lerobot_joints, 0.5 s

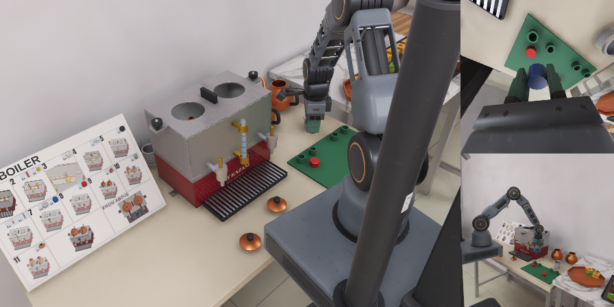R joints 27 38 108 -1 34 -78, 450 -200 883, 0 -1 -100, 78 -62 0, 33. Torso joints 544. Base. Camera -268 540 1604, 66 -40 -63, -55 -83 -5
{"j1.pos": 27.0, "j2.pos": 38.2, "j3.pos": 108.2, "j4.pos": -0.6, "j5.pos": 33.7, "j6.pos": -78.0, "grip.pos": 35, "t1.pos": 543.6, "forward.pos": 0.0, "left.pos": 0.0, "turn_left.pos": 0.0}

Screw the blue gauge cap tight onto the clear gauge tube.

{"j1.pos": 12.0, "j2.pos": 24.1, "j3.pos": 114.7, "j4.pos": -0.3, "j5.pos": 41.6, "j6.pos": -121.3, "grip.pos": 0, "t1.pos": 543.6, "forward.pos": 0.0, "left.pos": 0.0, "turn_left.pos": 0.0}
